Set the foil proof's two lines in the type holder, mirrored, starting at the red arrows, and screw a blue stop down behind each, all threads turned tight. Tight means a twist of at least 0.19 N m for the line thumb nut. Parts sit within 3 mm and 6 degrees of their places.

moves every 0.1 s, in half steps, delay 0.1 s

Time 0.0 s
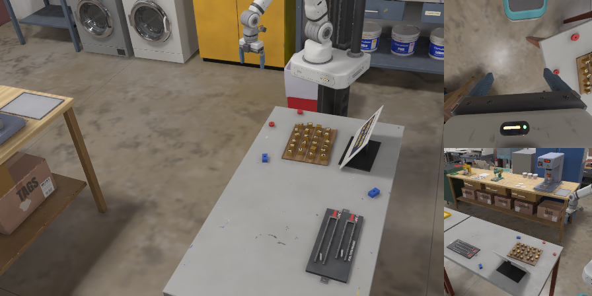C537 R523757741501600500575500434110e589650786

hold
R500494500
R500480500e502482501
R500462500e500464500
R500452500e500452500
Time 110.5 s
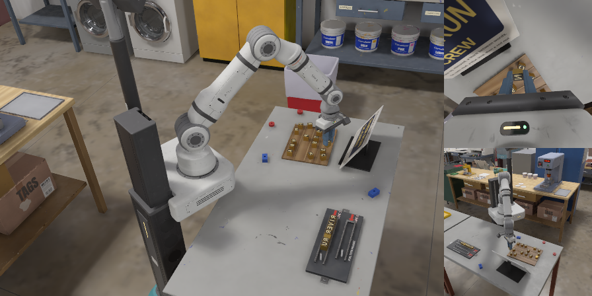C537 R590788612500600500418500442021e527663599

R470500370498534499500
R472500370498532499500
R472500370499532502500
R472498370499532502500
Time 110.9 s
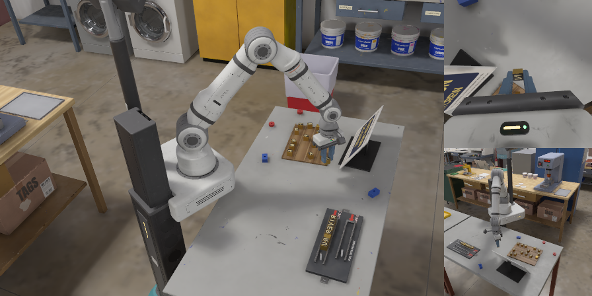C537 R584788585501600500407501463021e524658585

R472498370498532499500
R472498370498532499500
R472498368500532500500
R472500368499534502500
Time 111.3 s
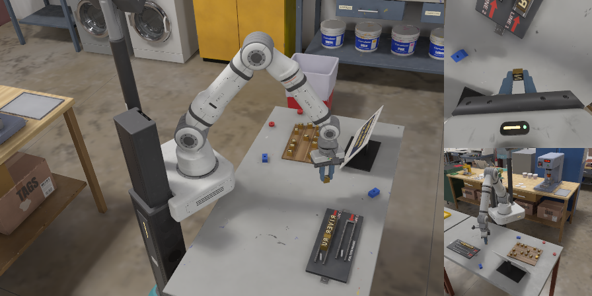C537 R578787559500600500401500486021e521656571

R472500370497534501500
R472500370497532501500
R472500370498532499500
R474500369500532500500
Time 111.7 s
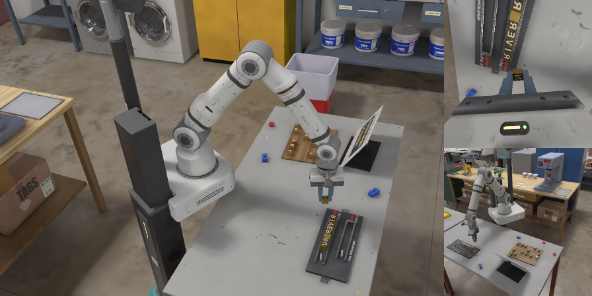C537 R572788532500600500400500510021e518656557

R473500373500532500500
R474504377498530499500
R477512391498528499500
R482518410499522502500
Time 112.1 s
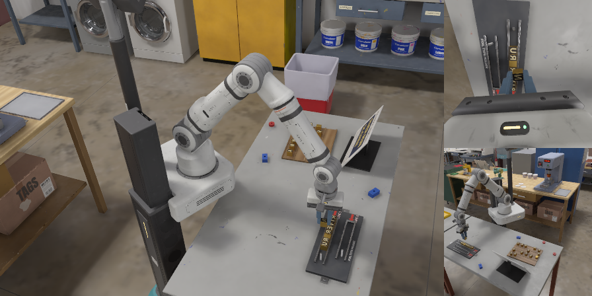C537 R566788506500600500405500532021e515659544

R488528435499516502500
R493534458498510499500
R497536478498506499500
R499534491
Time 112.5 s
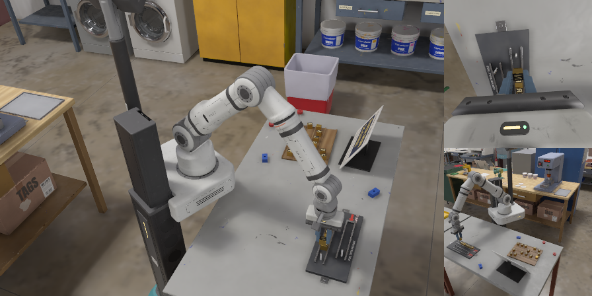C537 R563795494500600500409500542021e515665534

R499530497
R500524500
R500514500
R499508502
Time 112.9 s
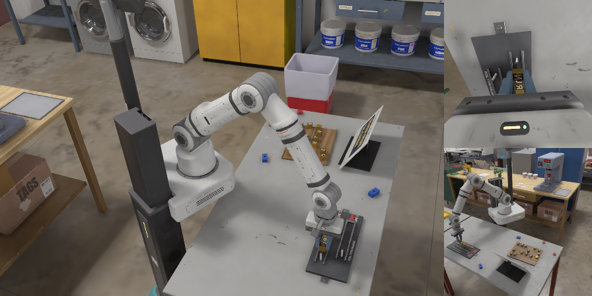C537 R563800493500600500409500542021e518669532

hold
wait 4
R500502500
R502506501
R502512501
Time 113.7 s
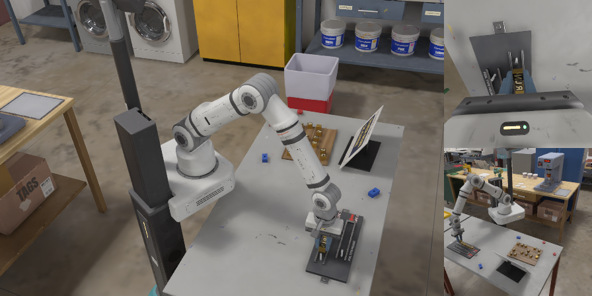C537 R563801493500600500409500542021e518670532

R500516500
R499516502
R501514504
R503508505
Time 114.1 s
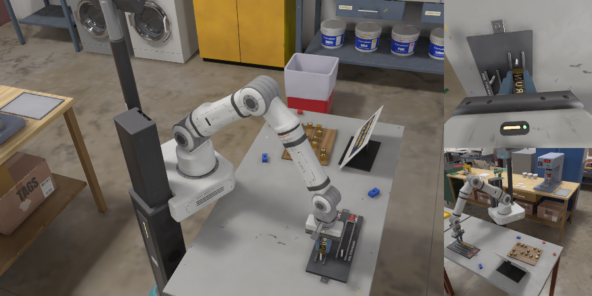C537 R563804493500600500409500542021e519672531

hold
hold
R500502500
hold
hold
R500500500
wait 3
R500500500500500500510
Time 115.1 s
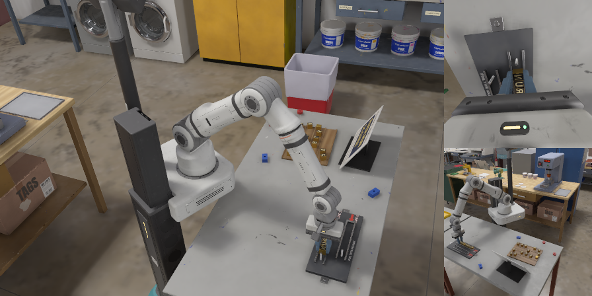C537 R564805494500600500409500542021e520672531

R500500500500500500506
hold
hold
R500496500
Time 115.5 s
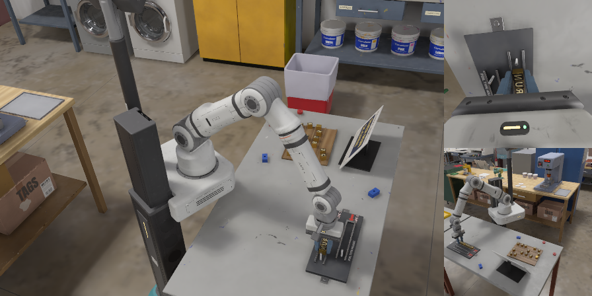C537 R564805494500600500409500542027e520672531

R500490500
R501478504
R502454513
R503440535
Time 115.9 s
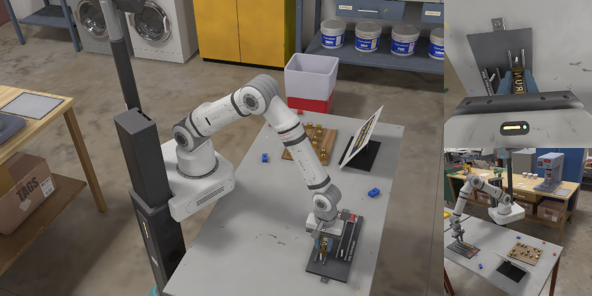C537 R564802494500600500409500542027e519671531

R509440566500502500500
R515456600
R521476621500502500500
R521490633
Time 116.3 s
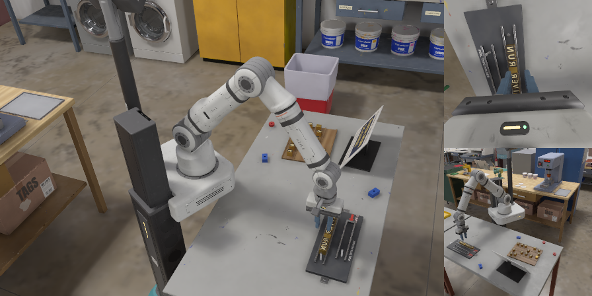C537 R566791510500600499410500543027e516662542

R521498638502502501500
R522500636503502499500
R522500636503502499500
R522500636
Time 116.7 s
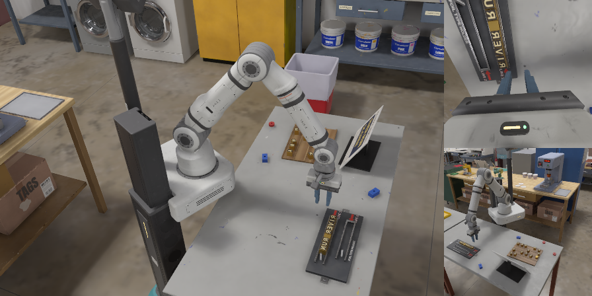C537 R571791538500600500410500544027e519657556

R521500638500504500500
R521500638
R522500636502502501500
R522500636
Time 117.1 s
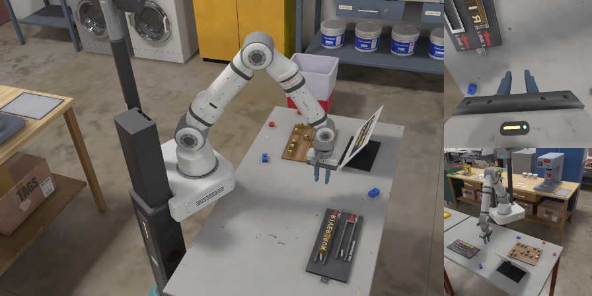C537 R575791566500600499411500546027e521656572

R522500636503502499500
R521500638
R521500638502504501500
R524500637
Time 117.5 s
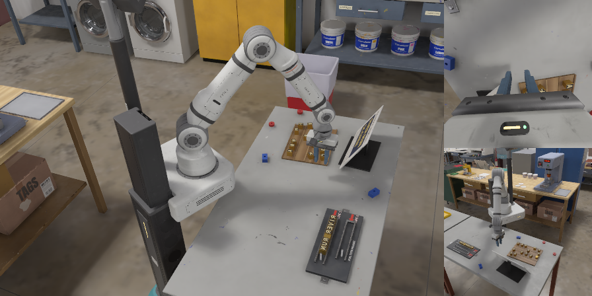C537 R580791594500600499412500547027e523657587

R524500637
R522498636503502499500
R520500635
R523500634501502498500
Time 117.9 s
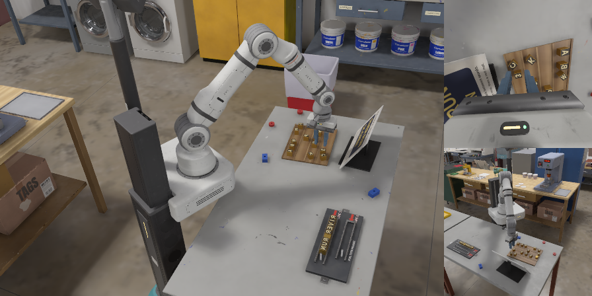C537 R585790622500600500413500549027e525661601

R523502632500502500500
R519506625502502501500
R515514606502502501500
R513522582
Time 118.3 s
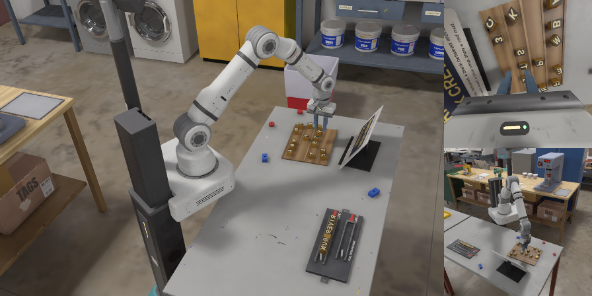C537 R589792649500600500413500550027e527669616

R509530554
R506532532
R503530511
R499524502
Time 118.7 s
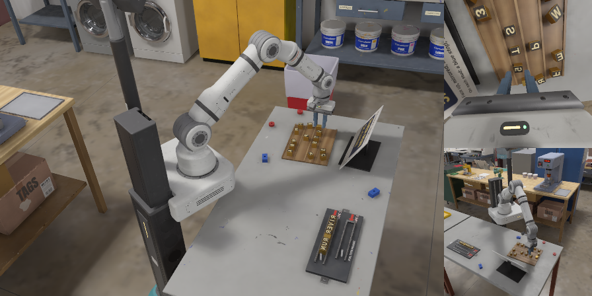C537 R591798659499600499414500550027e530677623

R500514500
hold
hold
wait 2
R500504500
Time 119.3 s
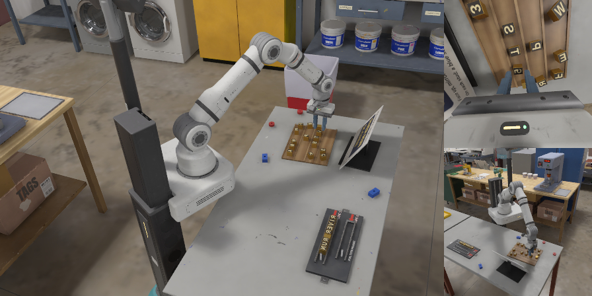C537 R591800659500600500414500550027e531679624

R500508500500502500500
R500516500
R500522500
R500522500
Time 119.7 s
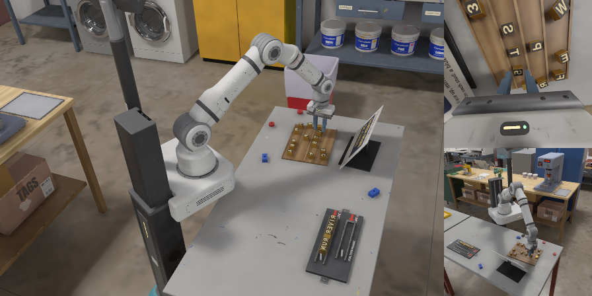C537 R591803659500600500414500551027e532680624

R500518500
R500512500
R500506500
hold
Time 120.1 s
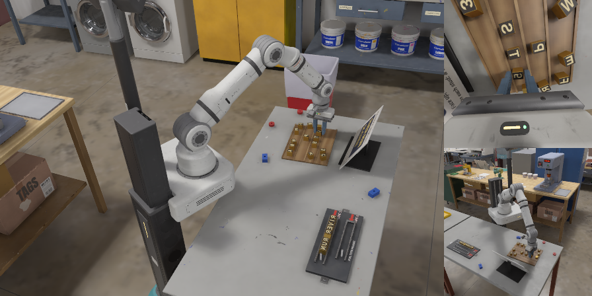C537 R591806659500600500414500551027e533682625

R498500499501500498484
hold
R500500500500500500500
hold
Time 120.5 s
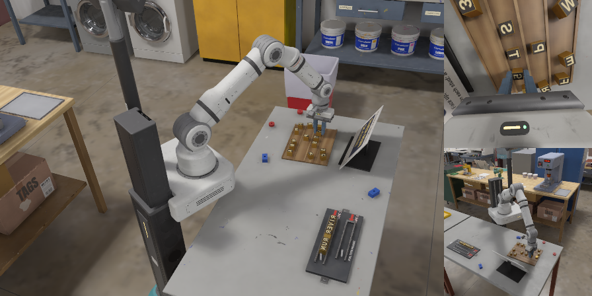C537 R591806659500600500414500551022e533682625

hold
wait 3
R500492500
R501478498
R500450494500504500500
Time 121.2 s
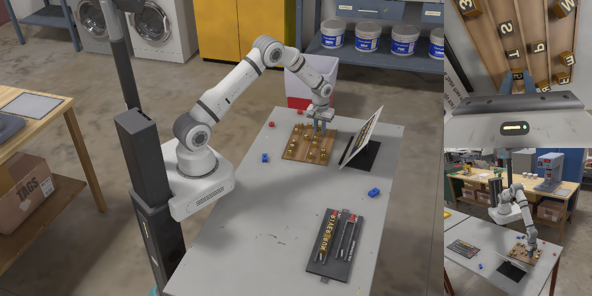C537 R591806659500600500414500551021e533682625

R497428482500510500500
R499414453500528500500
R501418422500548500500
R503438391500568500500
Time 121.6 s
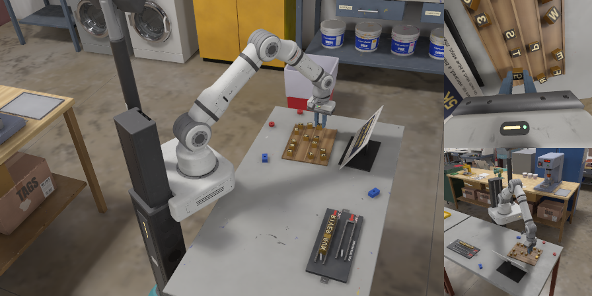C537 R591793655500600500419500559021e529673620

R503462372500580500500
R503482364499584502500
R502494361499586502500
R502500361500586500500
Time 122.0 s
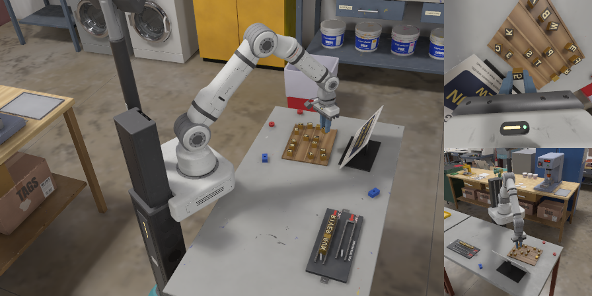C537 R591784630500600500460500592021e526663606

R503500364500586500500
R503498364500586500500
R504498362498588499500
R502500361498586499500
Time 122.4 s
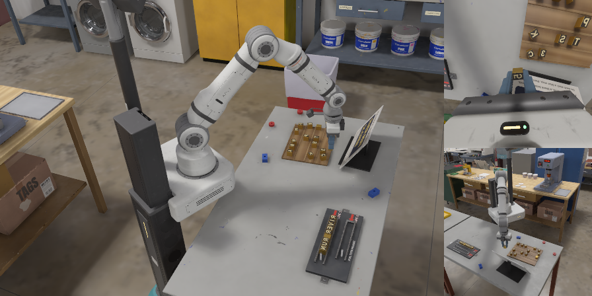C537 R592784602500600501521499598021e526660592

R502500361500586500500
R501500363500586500500
R503498364499586502500
R503500364497586501500
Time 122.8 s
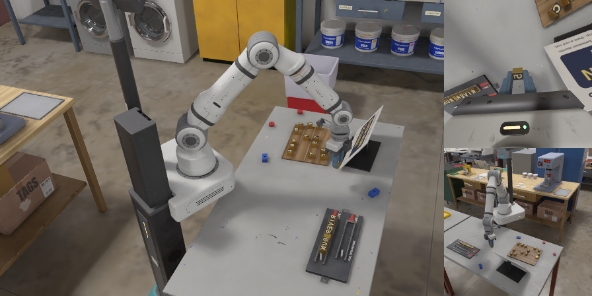C537 R592784574500600501574499567021e526659577

R504502362498586499500
R503510364498586499500
R502516368500584500500
R502526380500576500500
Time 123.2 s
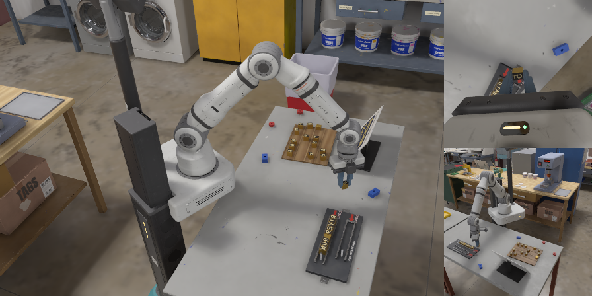C537 R592785545500600500599500511021e527662563

R503532398498564499500
R502536425498548499500
R501538452498532499500
R502538475500516500500
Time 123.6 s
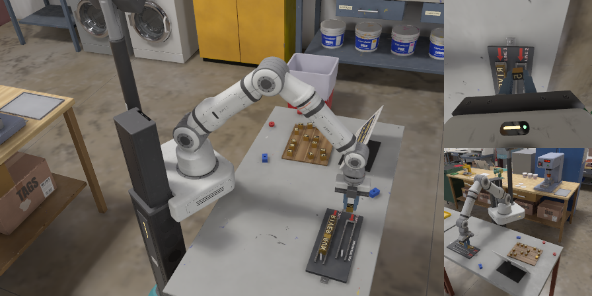C537 R592791524499600500594501465021e529669551

R501536490500506500500
R501532498
R500526500
R500516500
